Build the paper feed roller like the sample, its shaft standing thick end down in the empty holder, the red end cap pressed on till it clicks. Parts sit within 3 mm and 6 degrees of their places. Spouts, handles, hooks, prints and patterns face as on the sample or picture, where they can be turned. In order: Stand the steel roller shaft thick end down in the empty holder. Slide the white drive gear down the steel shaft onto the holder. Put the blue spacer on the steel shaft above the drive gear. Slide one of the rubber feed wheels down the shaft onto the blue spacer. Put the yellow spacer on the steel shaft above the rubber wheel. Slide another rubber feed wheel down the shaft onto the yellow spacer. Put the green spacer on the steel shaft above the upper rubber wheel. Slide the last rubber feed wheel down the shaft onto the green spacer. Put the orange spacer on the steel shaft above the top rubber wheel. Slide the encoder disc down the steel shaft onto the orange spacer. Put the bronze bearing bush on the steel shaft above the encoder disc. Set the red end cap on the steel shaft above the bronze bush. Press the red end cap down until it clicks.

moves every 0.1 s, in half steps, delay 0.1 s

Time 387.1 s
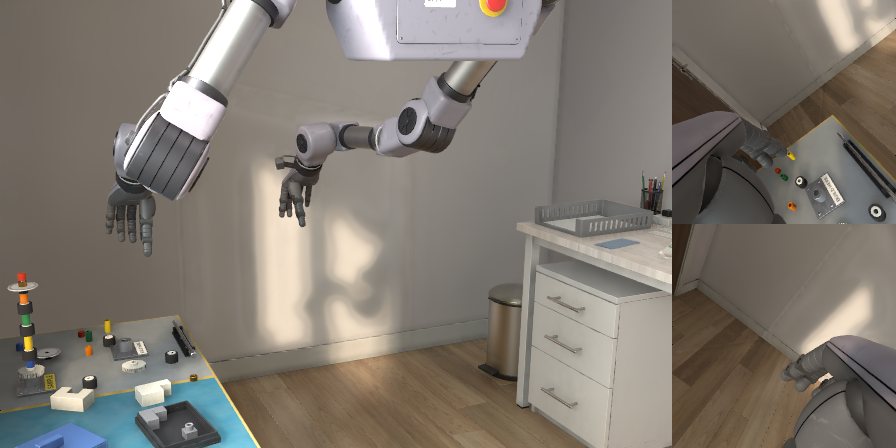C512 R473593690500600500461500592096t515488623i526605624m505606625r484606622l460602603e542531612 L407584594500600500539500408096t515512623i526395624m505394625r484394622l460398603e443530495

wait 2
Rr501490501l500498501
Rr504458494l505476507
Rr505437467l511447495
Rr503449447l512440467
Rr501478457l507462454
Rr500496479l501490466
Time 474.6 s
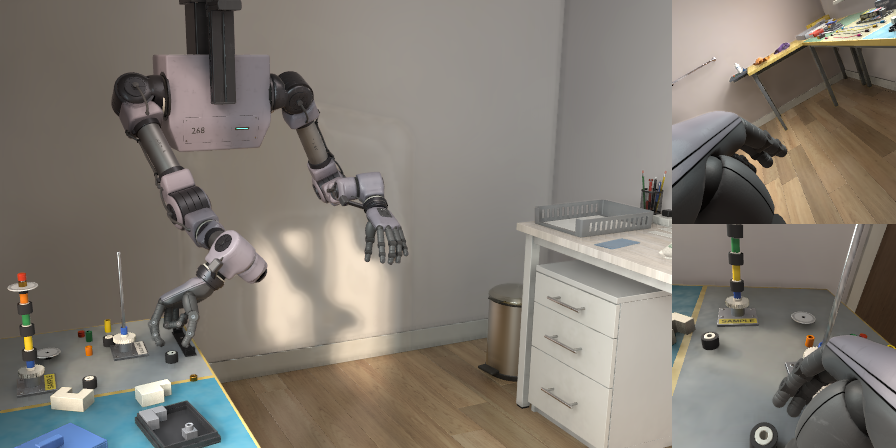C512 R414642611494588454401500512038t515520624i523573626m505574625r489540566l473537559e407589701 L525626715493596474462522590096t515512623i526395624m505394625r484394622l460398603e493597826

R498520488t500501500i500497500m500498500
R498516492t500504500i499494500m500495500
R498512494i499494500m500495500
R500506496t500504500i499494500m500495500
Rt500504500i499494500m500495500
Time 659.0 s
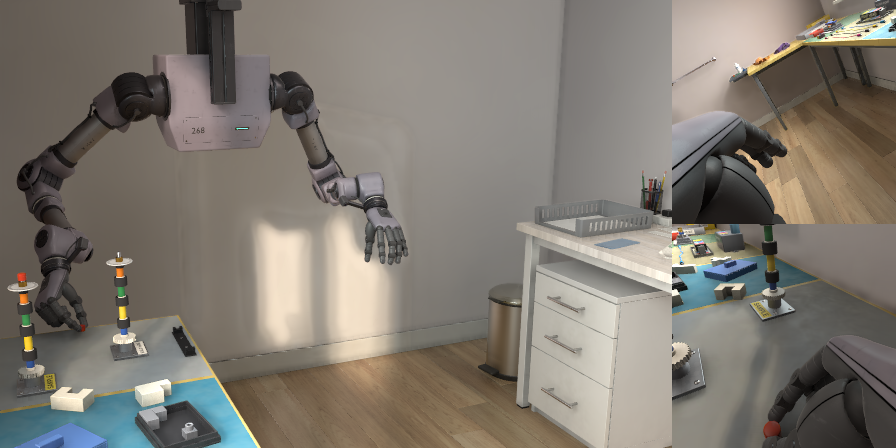C512 R354644644557581487466509406004t515531624i521556625m505544569r489541562l473538556e300579743 L525626715493596474462522590096t515512623i526395624m505394625r484394622l460398603e493597826

hold
hold
R500486496
R504468488
R510450462
R520438438502498498500
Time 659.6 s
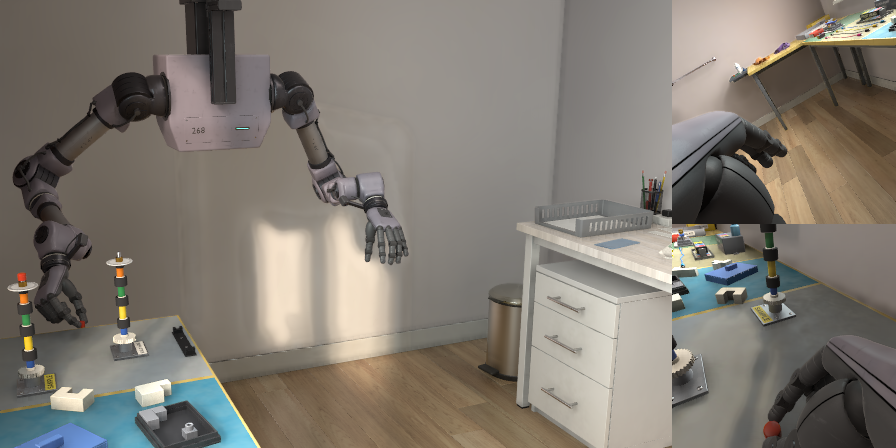C512 R354641643558581487466509406004t515531624i521556625m505544569r489541562l473538556e297576741 L525626715493596474462522590096t515512623i526395624m505394625r484394622l460398603e493597826

R527428426
R531420424502496498500
R533416432
R534410438500496500500
R538406448500494498500
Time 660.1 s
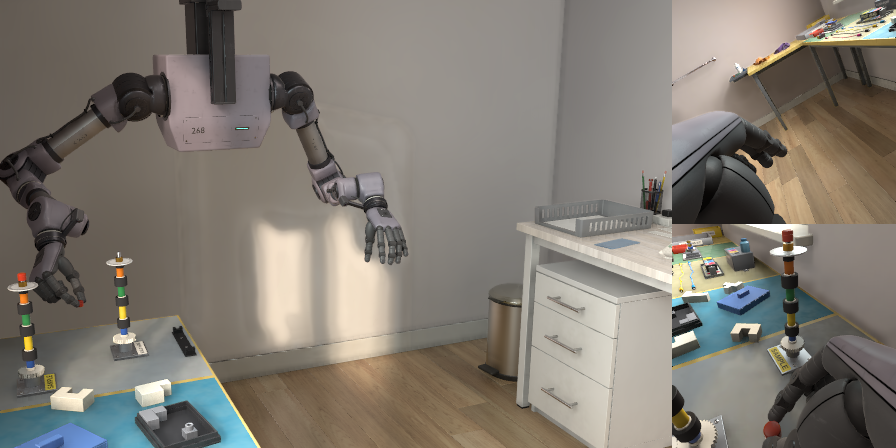C512 R361622625559580489468511406004t515531624i521556625m505544569r489541562l473538556e296572723 L525626715493596474462522590096t515512623i526395624m505394625r484394622l460398603e493597826

R540404458502492498500
R546404474502490498500
R554406488502486498500
R566422508502480498500
R570448523502476498500
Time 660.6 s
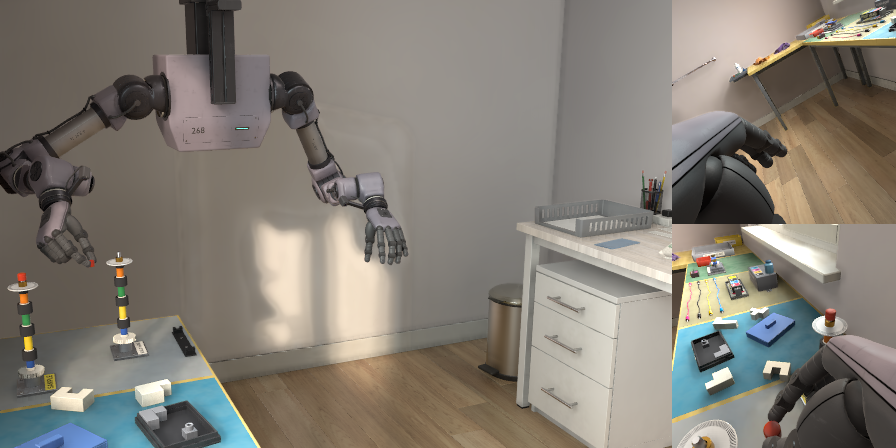C512 R374595616561579497478513403004t515531624i521557625m505544569r489541562l473538556e301570706 L525626715493596474462522590096t515512623i526395624m505394625r484394622l460398603e493597826

R558476518502480498500
R536494504502486498500
R518502498502492498500
hold
hold
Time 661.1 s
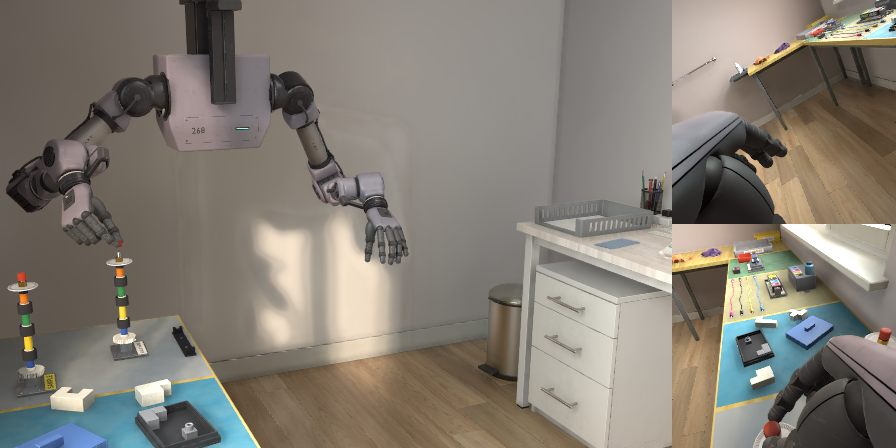C512 R385590619562578506491515401004t515531624i521557625m505544569r489541562l473538556e310579703 L525626715493596474462522590096t515512623i526395624m505394625r484394622l460398603e493597826

R498500500
hold
R500502500502500500500
R498504500504500500500
R498508500506500500500
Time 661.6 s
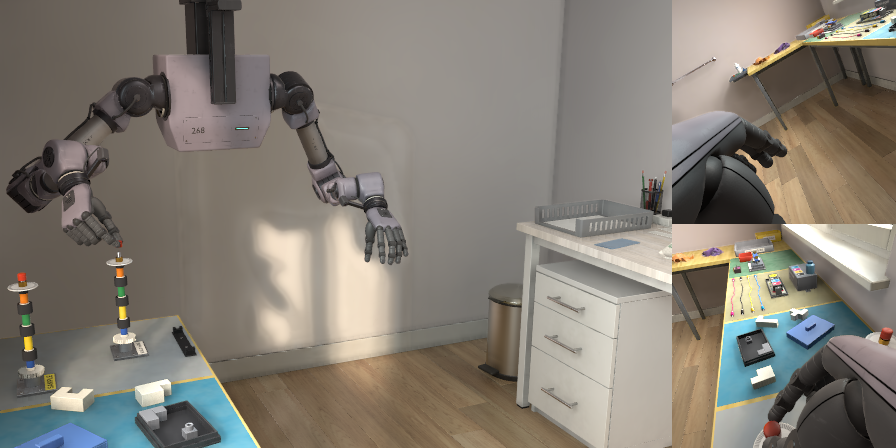C512 R385590619562578507492516402004t515531624i521557625m505544569r489541562l473538556e310579703 L525626715493596474462522590096t515512623i526395624m505394625r484394622l460398603e493597826

R498510500
R500512500
R500514500
R500512500
R500510500
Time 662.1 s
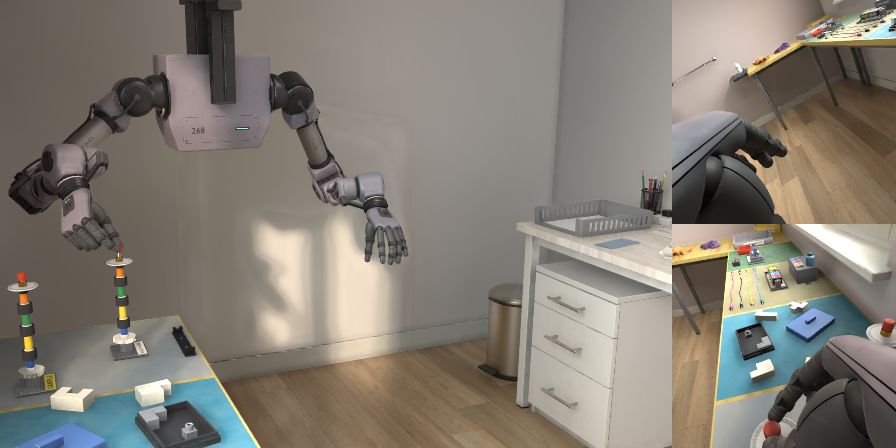C512 R385593619562578509492518402004t515531624i521557625m505544569r489541562l473538556e312580704 L525626715493596474462522590096t515512623i526395624m505394625r484394622l460398603e493597826

R500506500
hold
hold
R500502500t501503499i500498499
Rt500501500i500499500
